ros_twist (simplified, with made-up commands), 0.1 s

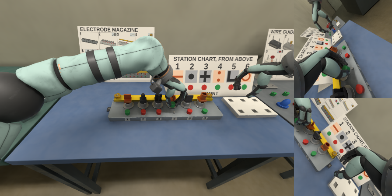R 563 -352 138, 0 0 -100, 98 21 0, 31, tips 12 17 105, 18 61 105, 4 61 105. L 570 -122 79, -1 1 -100, -18 98 1, 12, tips 12 -27 104, 18 -51 105, 3 -53 105. Base. Head -3 18. Camera 292 -7 345, 76 -5 -65, -5 -100 2

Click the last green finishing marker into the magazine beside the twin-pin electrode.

right_twist: {linear: {x: 0.000, y: 0.000, z: 0.000}, angular: {x: 0.00, y: 0.00, z: 0.00}}
right_gripper: {position: 0.031}
right_thumb: {thumb_x: 0.000, thumb_y: 0.000, thumb_z: 0.000}
right_index: {index_x: 0.000, index_y: 0.000, index_z: 0.000}
right_middle: {middle_x: 0.000, middle_y: 0.000, middle_z: 0.000}
left_twist: {linear: {x: -0.004, y: -0.032, z: -0.092}, angular: {x: 0.00, y: 0.00, z: 0.00}}
left_gripper: {position: 0.000}
left_thumb: {thumb_x: 0.000, thumb_y: 0.000, thumb_z: 0.000}
left_index: {index_x: 0.000, index_y: 0.000, index_z: 0.000}
left_middle: {middle_x: 0.000, middle_y: 0.000, middle_z: 0.000}
cmd_vel: {linear: {x: 0.000, y: 0.000}, angular: {z: 0.00}}
head: {pan: 0.00, tilt: 0.00}
